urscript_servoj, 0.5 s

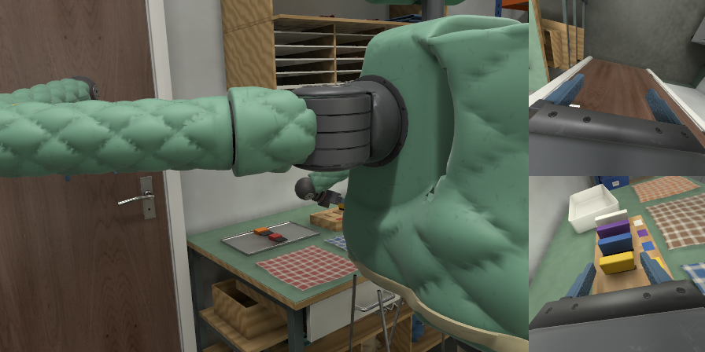R joints 84 44 -116 88 43 -110 -41, 822 -497 881, 2 -91 -42, -100 -2 0, 79. L joints 93 66 -84 102 93 -98 36, 755 467 1159, 0 0 -100, 0 100 0, 110. Torso joints 735. Base. Camera -430 707 1346, 82 -54 -19, -56 -83 -6
servoj([1.4694, 0.7643, -2.0183, 1.5274, 0.7512, -1.9154, -0.7107]) # right
rq_move(72) # right
servoj([1.6189, 1.1599, -1.4625, 1.7777, 1.6169, -1.7096, 0.6219]) # left
rq_move(0) # left
set_torso([0.735])
set_base([0.000, 0.000, 0.0000])

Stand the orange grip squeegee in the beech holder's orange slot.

servoj([1.4914, 0.7493, -1.9926, 1.5703, 0.7775, -1.9541, -0.7355]) # right
set_base([0.000, 0.000, 0.0002])
